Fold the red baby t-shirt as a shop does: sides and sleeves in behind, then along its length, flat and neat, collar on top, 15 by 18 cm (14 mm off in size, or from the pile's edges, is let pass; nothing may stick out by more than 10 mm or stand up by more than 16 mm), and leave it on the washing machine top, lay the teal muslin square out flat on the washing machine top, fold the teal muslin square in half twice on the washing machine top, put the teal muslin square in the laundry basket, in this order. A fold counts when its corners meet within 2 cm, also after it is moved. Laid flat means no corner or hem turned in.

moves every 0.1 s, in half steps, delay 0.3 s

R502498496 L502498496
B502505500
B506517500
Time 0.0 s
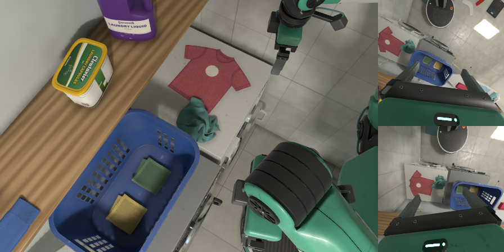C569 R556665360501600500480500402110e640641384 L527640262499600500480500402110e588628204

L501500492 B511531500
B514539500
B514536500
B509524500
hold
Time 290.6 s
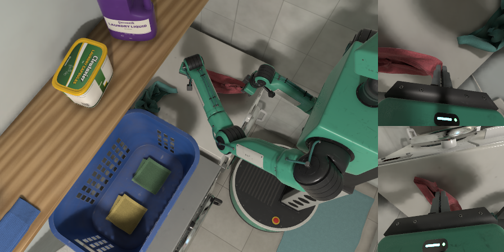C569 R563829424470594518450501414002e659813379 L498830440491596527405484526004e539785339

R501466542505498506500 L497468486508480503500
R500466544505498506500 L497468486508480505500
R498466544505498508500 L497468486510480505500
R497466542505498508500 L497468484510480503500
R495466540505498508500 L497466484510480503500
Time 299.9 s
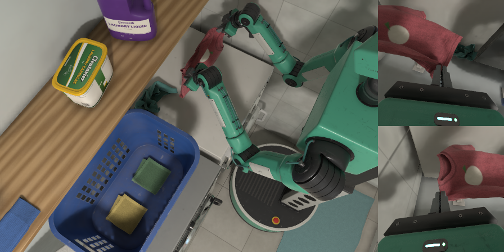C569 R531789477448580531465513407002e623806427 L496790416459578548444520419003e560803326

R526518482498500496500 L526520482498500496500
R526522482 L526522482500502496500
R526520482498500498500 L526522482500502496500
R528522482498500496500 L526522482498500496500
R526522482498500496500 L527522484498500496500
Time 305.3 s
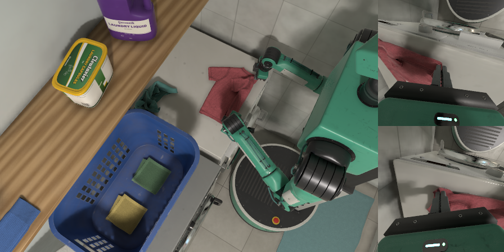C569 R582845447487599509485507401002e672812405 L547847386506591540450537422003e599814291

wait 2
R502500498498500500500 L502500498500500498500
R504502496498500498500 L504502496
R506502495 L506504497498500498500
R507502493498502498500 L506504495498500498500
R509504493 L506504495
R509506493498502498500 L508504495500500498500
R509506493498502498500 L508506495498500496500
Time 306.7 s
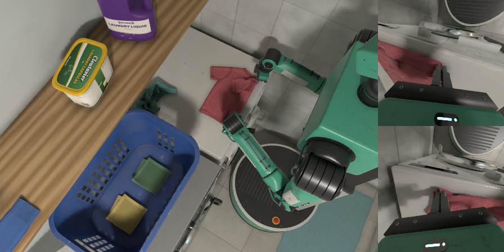C569 R585848445490599506482504402002e673812404 L549849385509592538451537421003e600814291

hold
L502500498
hold
hold
R502498500500500500510 L499498492500500500514
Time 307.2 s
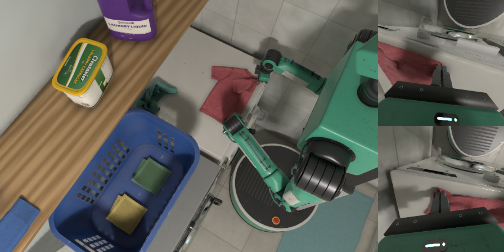C569 R586849445491600505482503402002e674812403 L550850384510592537451537421003e600814290

R502496500500500500519 L493496485500500500526
R504490502 L490490481
R504480504502502500503 L490484479
R504468504502504500500 L490472479500502502500
R502458502500508502500 L490462479498506504500
R500456502498516502500 L487456483495514508500
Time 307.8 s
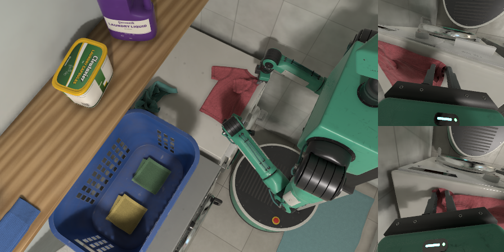C569 R587847445491600505482503402024e674812404 L549849382510592537451537421029e599814288

R496458502500524504504 L485458485493522511500
R492460501500528504500 L483460489491524513500
R490464501500528504500e462508479 L483462491491524513500
R488466505500526504500e459508483 L481464492491522513500
R486470503500524504500 L482468495491520513500
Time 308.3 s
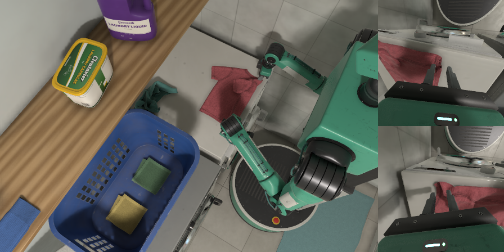C569 R586837446490599506468502405028e669813402 L545839377508594532440531426029e591814287

R488474503500520502500 L484474499493518509500
R490480503500516502503 L488478499495514508500
R494486501500510502500 L492486497498508506500
L500494498
hold
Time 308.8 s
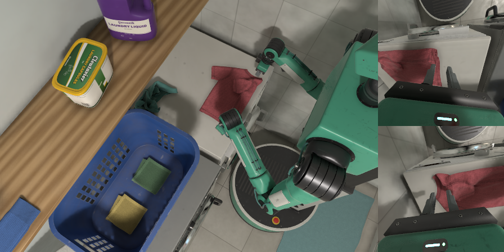C569 R583829448488599507447500415031e660814398 L540831376503597524424517438029e580814288

L502498500
hold
hold
R498500500500506500500 L502498504498504500500
R496500500498512500500 L503498508498510500500
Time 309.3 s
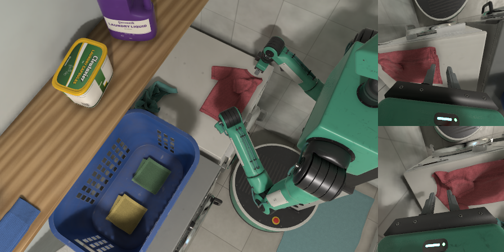C569 R582829448488599507446500416031e659814398 L540830376502597523423516439029e579814288

R494498500498514500500 L505500512498512502500
R494498500498516500500 L505502512498514502500
R492498497498518500500 L507500515498514502500
R492500497498520498503 L507498515498516502500
R492500499498522498500 L507500515496518502500
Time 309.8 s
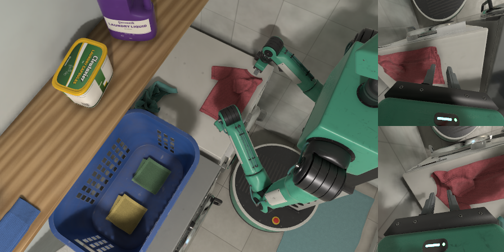C569 R581829448489599507438499422031e656815396 L540830379503598521418515445029e576814290

R492500499498524500500 L505500516496518504500
R490500499498524500500 L504500518498518504500
R490502497498524500500 L506502519498520502500
R492502497498526500500 L506502519496520502500
R492502499498526500504 L508502519496522504500
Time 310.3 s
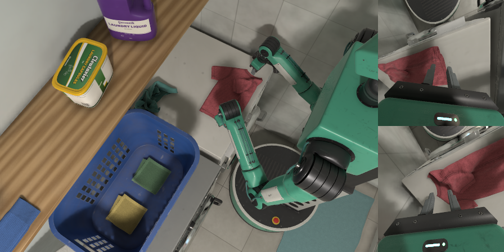C569 R579829448491599507424498435034e649814392 L541830383504598518411511457029e571813294

R490504499496528500500 L508502519496522504500
R490504499496528500500 L507502517496522502500
R492504499498528498500 L504504518496522502500
R492504499498528498503e482496499 L506504519496524504500
R492504499496530500500e493500511 L509504517496524504500
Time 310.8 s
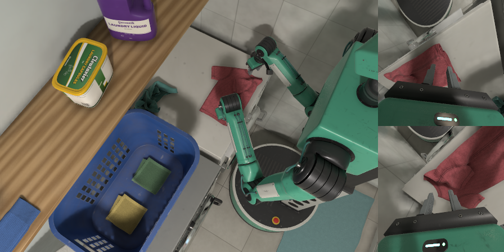C569 R576830448493600505411496455038e642814388 L543832388505599514404508475029e565811298

R494506500496530500500e497502516 L509504517496524504500
R494506500498528500500 L507506517496522504500
R492506499498528500503 L507506517496522504500
R492506497496530500500e484498501 L507506515496524502500
R494506500496530500500e495500514 L507506515498524502500
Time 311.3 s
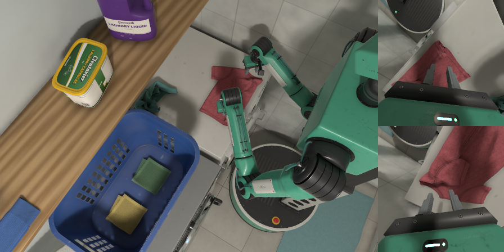C569 R573832448496600504402497480041e639813388 L544833393504600508400504496029e560809303

R496506500498528498500 L507506515498522502500
R496506500498528498504e490498505 L507506515496520502500
R494508498498528498500 L507510513496520500500
R496510500498526498500e495500510 L505512510498520500500
R496512500498526496500e502502518 L505512508498518498500
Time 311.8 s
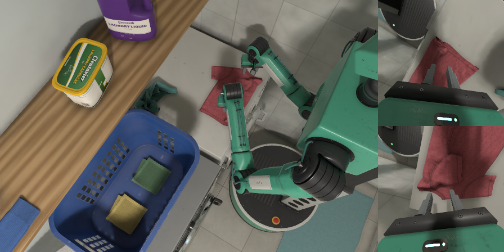C569 R571834448498600502400498507048e636813388 L545835397503600504401503517029e556807307

R496514500498524496503e506502521 L505514508498518498500
R498512500500524498500e497500508 L505514510498518500500
R498514500500524498500 L505514508498518500500
R496512498498522498500 L505514506498516500500
R496512498498520498503e492498501 L503514506498514500500
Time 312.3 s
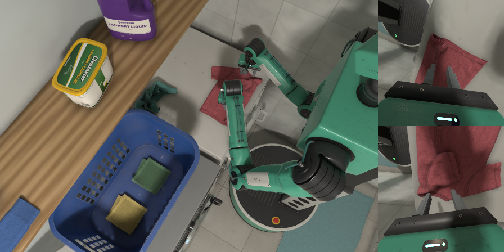C569 R570838449501600500405501533051e636813391 L547839401505600500406504535029e553805310

R498512498500518498500e498500504 L503514506498512500500
R500512500500518498500e494500500 L503512506498512500500
R500510500498516498500e494500501 L504512504498512498500
R500508498498512498500e498500506 L504508502500510498500
R500504498500508500500e501500506 L504506500500506500500
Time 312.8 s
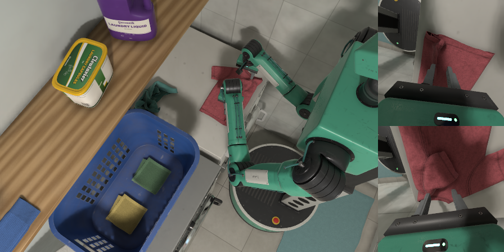C569 R569842449503600499413504550054e634813390 L548844403505600497412506547029e552804312

hold
hold
hold
R502506498 L502504498
R502514496 L502512496
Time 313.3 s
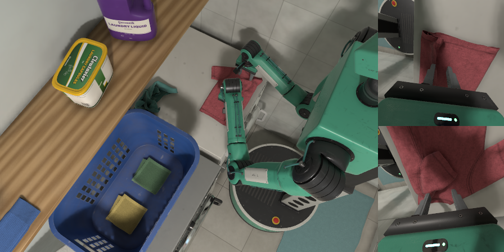C569 R569843449504600498417504555054e634813390 L548845403505600497414506551029e551803313

R502520496 L504518496
R502522494 L506520495
R502522494 L504518496
R500518496 L502514496
L502508498
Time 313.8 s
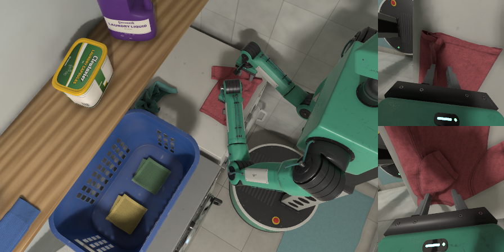C569 R569847448504600498417504555054e635813389 L549849403506600497414507551029e552804312

hold
hold
hold
hold
R502500498 L500500498
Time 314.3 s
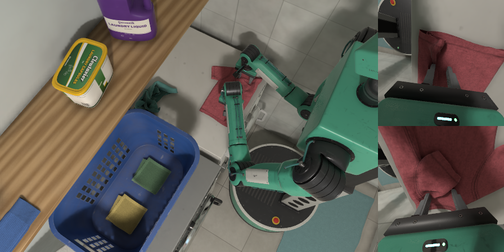C569 R569850448504600498417504555054e636813389 L549851403506600497414506551029e552804312

R502502498
R502504498 L502502498
L502502498
R502502498
hold
L500502498
hold
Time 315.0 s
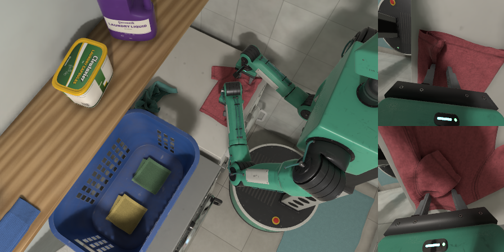C569 R569850448503600498417504555054e636813389 L549851403506600497414506551029e553804312

L502502498
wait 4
R502502498500498498505 L502502498500500500504
hold
R502502498500500500508 L504502496500500500504
R504504498 L506502497
R504502498498500500504 L506502495500500500504
R504502496
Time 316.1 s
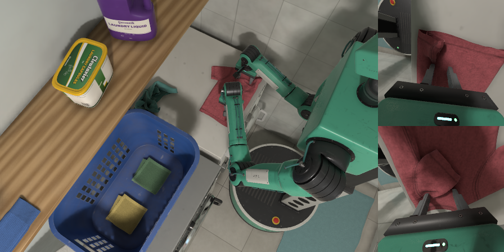C569 R569850448504600498416504554063e636813389 L549851403506600497414506551037e553804312

R504502496500500498504 L504502496500500500504
L506502497
hold
L504502496
hold
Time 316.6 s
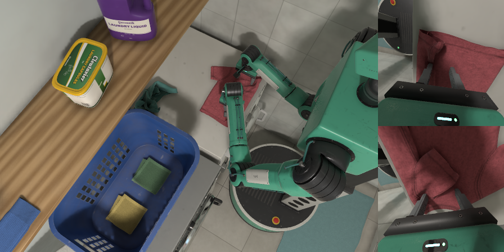C569 R569850447503600498416504555071e636813388 L550851402506600497414506551044e553805311

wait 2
R504504498498500498504
hold
R504502498 L504504496
hold
R504504498500500500505 L502502496500500500503
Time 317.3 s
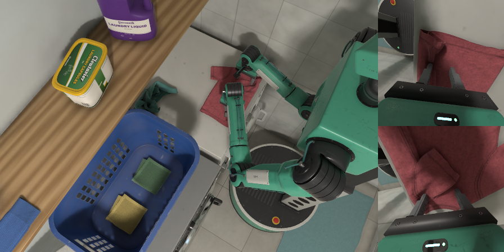C569 R569850447503600498416504555075e636813388 L550851402506600497414506551044e553805311

hold
R504502498498500498504 L504504496
R504502498
R504502498500500498505 L504502496498500500503
R506504499
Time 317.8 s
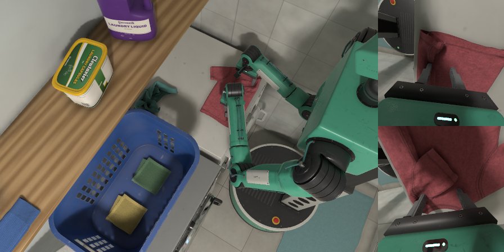C569 R570850447503600498416504554083e637813388 L551851402505600497414506551047e553805310

L504504496500500500500
R504502498
hold
L502502498
hold
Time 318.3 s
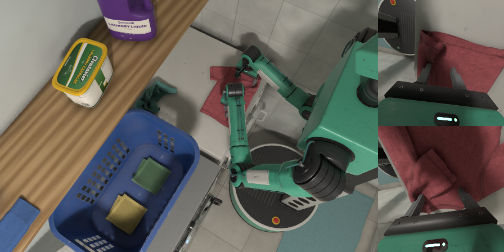C569 R570850447503600499416503554088e637813388 L551851402505600497414506551050e554805310

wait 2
R504490500 L502490498
R502476500498502498497 L502476498500500500497
R498468502 L498470500
R494468501500500500489 L496470500
R486470505502498502500 L488472499500500502500
R477472508500498502491 L480474498502500504496
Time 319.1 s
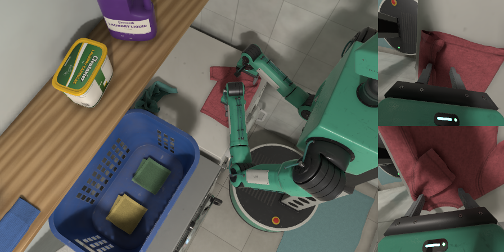C569 R570846448504600498417505555085e636813389 L551848402505600497414506551047e553805311

R467474515500498502500 L470476498
R456476518502498502490 L464478495502500502496
R448478520502496502500 L458482495502500504500
R444480521502496502491 L454484494502500504496
R444486521 L454488496502500504500
